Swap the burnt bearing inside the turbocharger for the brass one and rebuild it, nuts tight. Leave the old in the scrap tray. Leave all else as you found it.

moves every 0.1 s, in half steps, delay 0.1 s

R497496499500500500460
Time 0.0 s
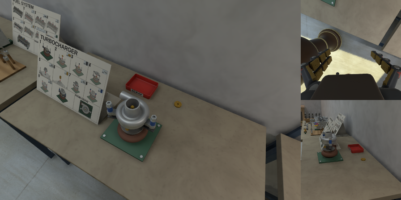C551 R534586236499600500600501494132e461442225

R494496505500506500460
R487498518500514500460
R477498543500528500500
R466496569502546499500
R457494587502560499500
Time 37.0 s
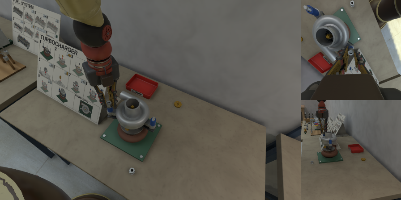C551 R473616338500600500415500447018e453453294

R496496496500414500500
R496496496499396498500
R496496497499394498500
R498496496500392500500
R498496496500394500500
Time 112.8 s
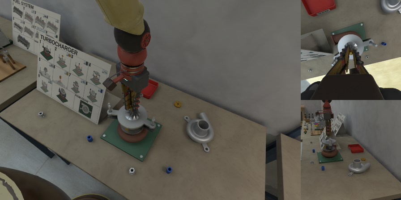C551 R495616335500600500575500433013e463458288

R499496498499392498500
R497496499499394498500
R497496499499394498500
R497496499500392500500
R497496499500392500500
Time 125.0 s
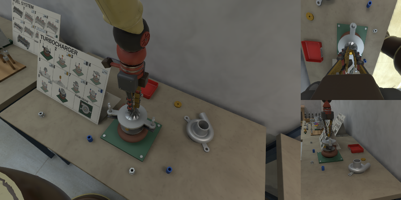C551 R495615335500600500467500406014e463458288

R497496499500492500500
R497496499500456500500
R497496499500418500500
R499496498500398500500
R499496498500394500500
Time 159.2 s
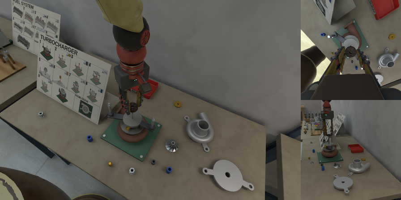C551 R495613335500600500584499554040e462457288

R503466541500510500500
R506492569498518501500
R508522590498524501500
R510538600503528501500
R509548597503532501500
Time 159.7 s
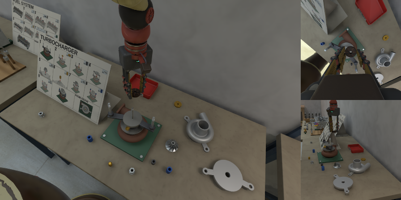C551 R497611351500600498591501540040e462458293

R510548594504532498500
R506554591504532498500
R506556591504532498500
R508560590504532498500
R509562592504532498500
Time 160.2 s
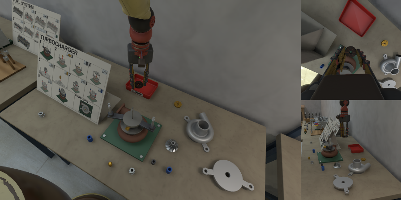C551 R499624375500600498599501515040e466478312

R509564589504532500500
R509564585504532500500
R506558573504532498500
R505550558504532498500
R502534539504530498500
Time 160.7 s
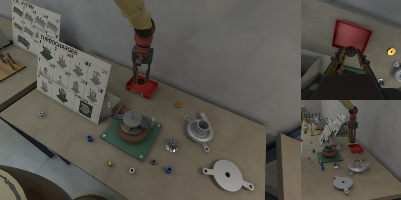C551 R502643400500600499598500482040e468503326

R500522522502530499500
R500512513502530499500
R501508506502526499500
R499504503502520499500
R498500501502512499500
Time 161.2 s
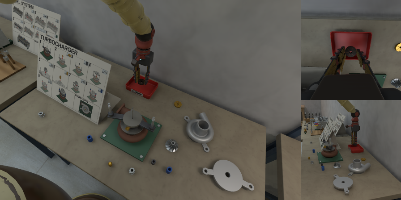C551 R503650405500600499591500458040e468514330

R497498499
Re505512513
hold
hold
R500508496500502500500
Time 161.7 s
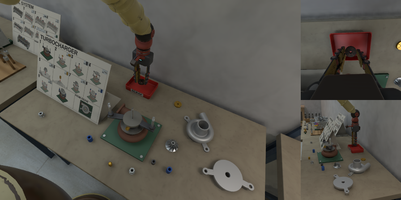C551 R503650406500600500589500454040e468514330

R500522496
R500536496
R499538498
R498532496
R498522496
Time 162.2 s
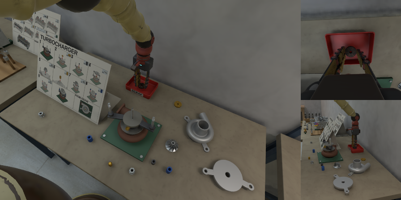C551 R503659405500600499589500454040e469520331

R499512498
R499508498500500500516
R496504497
R496500497
hold
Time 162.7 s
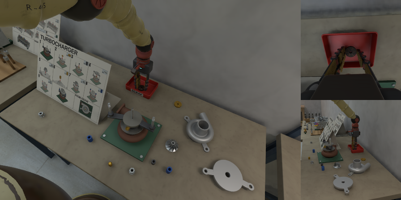C551 R503662405500600499589500454041e469525331

R498498496
hold
hold
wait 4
R496494497
hold
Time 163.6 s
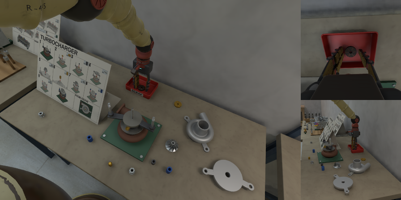C551 R503663405500600499589500454056e469525331

hold
hold
R499482498
R501466497
R513446491
R529436478
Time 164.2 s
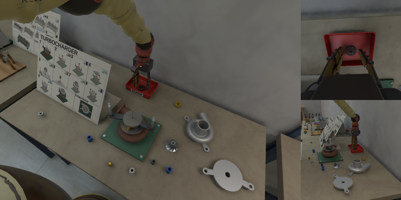C551 R503659405500600500589500454056e469522331

R557436467
R578450456
R589468450
R592476451
R591486449
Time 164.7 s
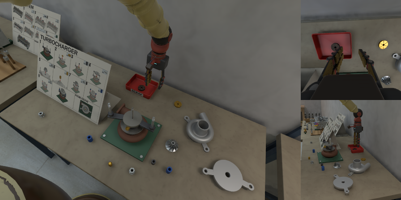C551 R522646395500600500589500454056e478512325

R591492449
R590502448
R587508451
R572516457
R555516467
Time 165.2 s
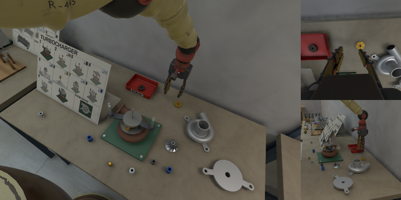C551 R544647384499600500589501454056e491515317

R532518479
R518516486
R508510494
R502506495
R501502497
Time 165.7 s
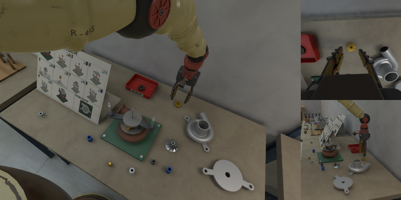C551 R554652379500600499589500454056e496522314

R499500498
hold
hold
hold
R499506498
R499518498
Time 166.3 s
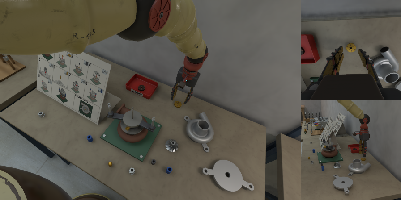C551 R554653379500600500589500454056e497523314

R499528498
R499530498
R499526498
R498516496
R498508496
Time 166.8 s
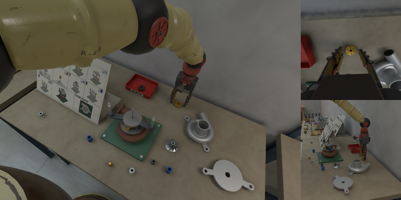C551 R555660379500600499589500454056e497530315

R499504498502500499460
R497502499502500499460
R496500497500500500460
R496498497
hold
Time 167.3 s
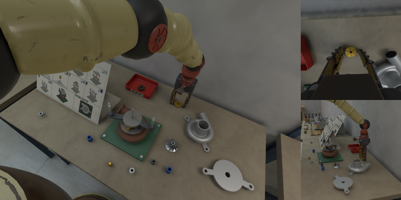C551 R555663379500600500589500454056e497532315

R498496496502500499460
R496496497502500499460
R496496497500500500490
R496496497500500500490
R498496496500500500490
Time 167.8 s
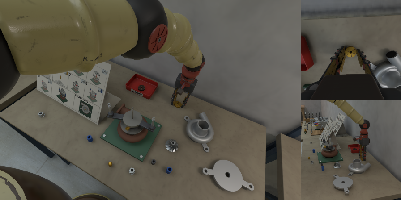C551 R555663379500600500589500454040e497532315

hold
hold
hold
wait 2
R496480497
R493462495
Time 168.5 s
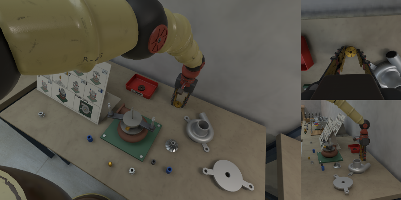C551 R555663379500600500589500454040e497532315

R480434488500494500500
R463416472500488500500
R450406463500482500500
R439410455498476501500
R433418451496472502500
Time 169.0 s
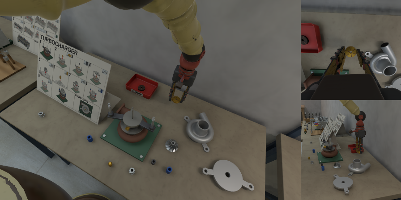C551 R547645373501600501593500463040e494510312

R432422449496470502500
R429424449498470501500
R425426446498470501500
R425428444498470501500
R425432444497470504500
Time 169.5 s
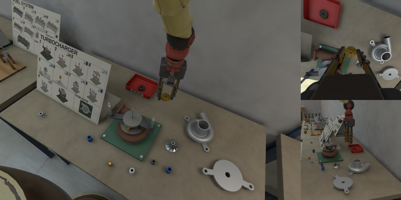C551 R530628361501600501599499486040e483482304

R422436443497470504500
R419440442498468501500
R418444441498468501500
R418448441498470501500
R425462446498470501500
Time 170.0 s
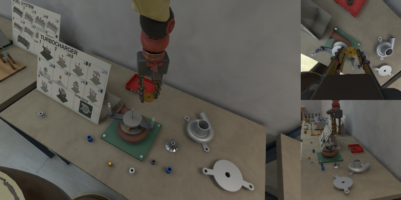C551 R510612346501600501599499515040e469461292

R436478454498470501500
R456498466497470504500
R472508480499470503500
R486512489498472501500
R493508495500476500500
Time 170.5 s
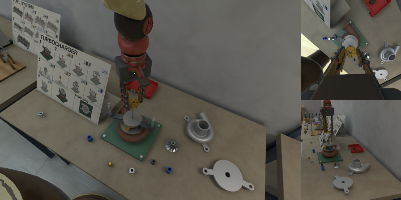C551 R496609335500600500590500543040e461453286

R496504496500482500500
R496502496500488500500
hold
hold
hold
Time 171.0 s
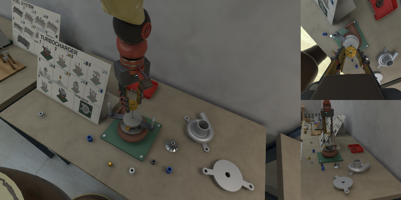C551 R495610335500600500584500554040e462454286

hold
R499506498
R499516498
R499524498
R497528499
R496542497
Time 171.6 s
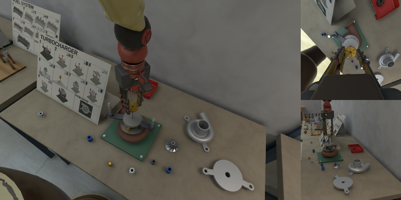C551 R495615335499600499584501554040e463456288

R498554496
R498556496
R497546499
R497534499
R496522497
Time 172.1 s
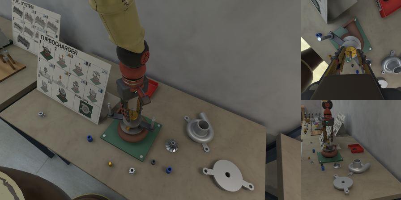C551 R495629335499600499584501554040e467466295

R498512496502500499500
R498506496
R499502498
hold
hold
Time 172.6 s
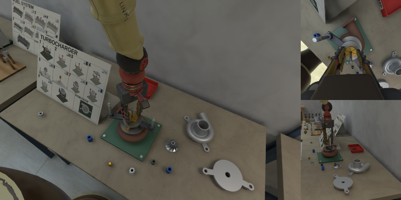C551 R495632335500600500584500554040e469468296

R497498499500500500516
R497496499
hold
hold
hold
hold
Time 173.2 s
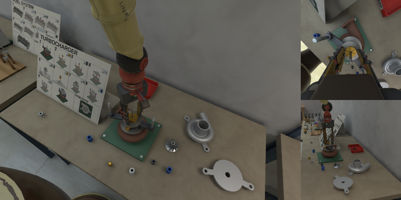C551 R495632335500600500584500554050e469468296

hold
hold
R499480498
R499462498
R499436498
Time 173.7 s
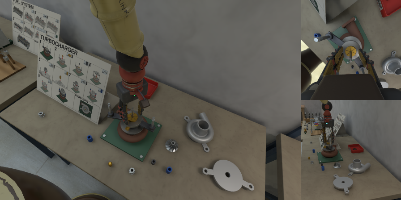C551 R495631335500600500584500554056e468468296

R496418496
R499412494
R505420488498498501476
R521434467498494501500
R539448440498488501500
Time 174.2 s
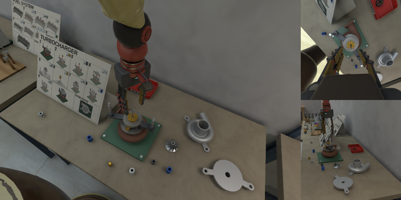C551 R496610333500600500584500555056e462455286

R554474416500484500500
R559502409499480498500
R556534411497476499500
R552556422497474499500
R541578434497476499500
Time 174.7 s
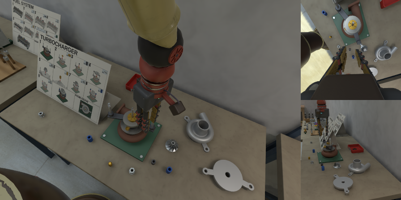C551 R511610312499600501573500569032e468451275

R532592448499476498500
R524602459499474498500
R516606469501474497500
R509602478500476496500
R503592485500476496500
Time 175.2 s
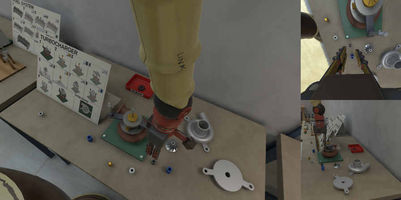C551 R518636301499600500555501583032e485467277

R500570491499476498500
R498548496499476498500
R499528498501476497500
R496518497502478499500
R499510498502486499500
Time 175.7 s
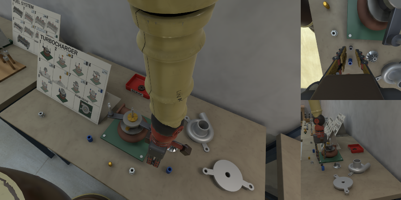C551 R519651300500600500536500593032e493481281

R499506498500492500500
R497502499
hold
hold
hold
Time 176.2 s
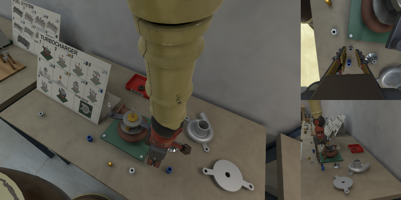C551 R519652300500600500531500595032e494483282

R499508498
R499520498
R499528498
R499530498
R497524499
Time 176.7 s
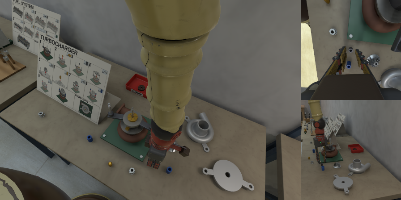C551 R519657300499600500531501595032e495487283

R496518497
R499510498501498497500
R499506498502498499468
R497502499
R497500499
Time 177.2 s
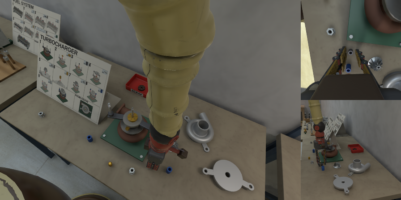C551 R519662300500600500530500595032e497491284

Re509502513
R499498498
hold
hold
hold
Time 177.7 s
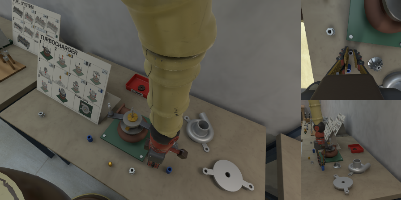C551 R519662300500600500530500595016e498492284

hold
hold
R497482499
R497464499
R497434499
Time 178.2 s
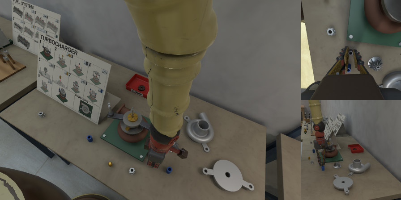C551 R519660300500600500530500595015e497491284

R496410500
R496392504
R491388509498500501500
R486390516
R482392522
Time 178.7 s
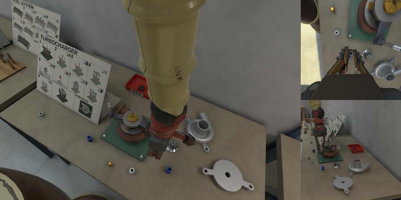C551 R518636302501600500530499595015e488471279

R474396533
R468402543
R459412557
R453424566
R445444577
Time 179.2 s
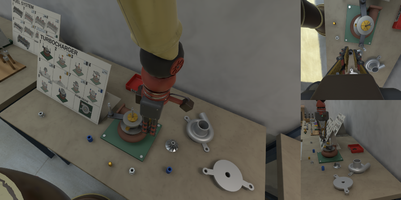C551 R510611313501600500530500595015e471453276

R442464581
R447484572
R457498560
R469508540
R480510526
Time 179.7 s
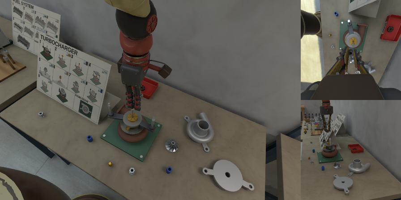C551 R498605331500600499530501595015e461450282

R488508513
R492506506
R494504501
R496502500
R497500499
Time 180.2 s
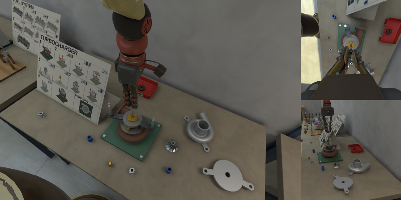C551 R495608335500600500530500595015e461452286

hold
hold
hold
R496508497
R496520497
R496526497
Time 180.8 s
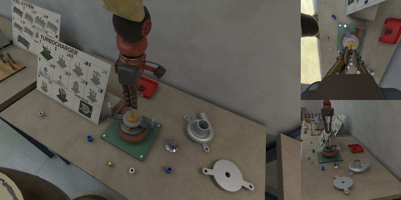C551 R495610335500600500530501595015e461453286

R497526499
R497536499
R499546498
R498550496
R498546496
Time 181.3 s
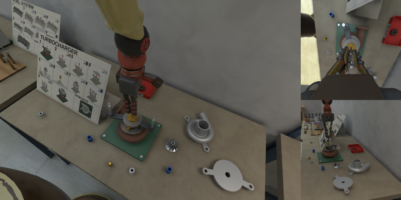C551 R495621335500600499530501595015e465460291

R497534499
R496522497
R498512496
R498508496
hold
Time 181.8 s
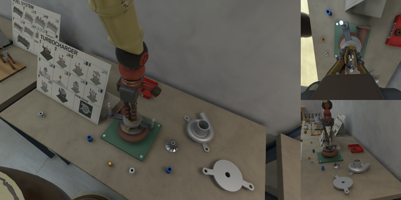C551 R495629335500600500530500595015e468466295

hold
R497498499500500500517
R497496499
hold
hold
hold
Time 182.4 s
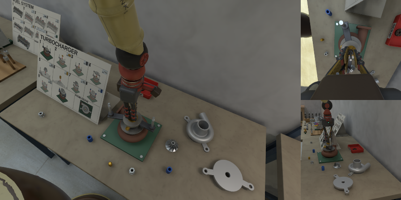C551 R495629335500600500530500595019e468466296

hold
hold
R499496498
hold
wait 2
R498480496
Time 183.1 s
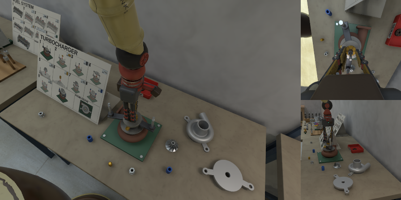C551 R495629335500600500530500595032e468466296

R498462496
R497436499
R498418496500500500540
R506414495500500500540
R519428488500500500540
